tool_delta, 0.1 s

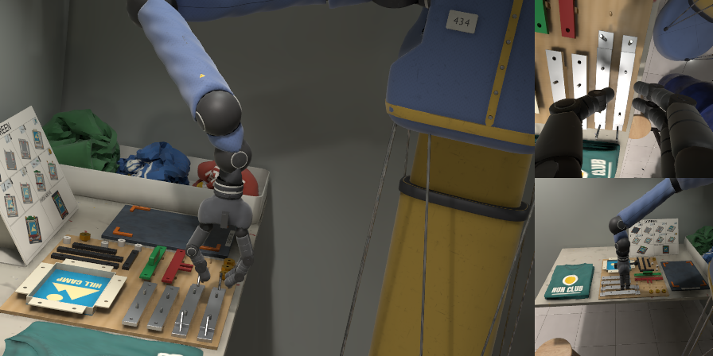R 1 712 1659, 2 100 0, 100 -2 1, 30, tips 0 -27 177, 15 25 178, -15 26 178. Camera 803, 4 28 96, 99 -15 0

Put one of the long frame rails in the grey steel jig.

R475502521502499507504t500498500i500502500m500502500
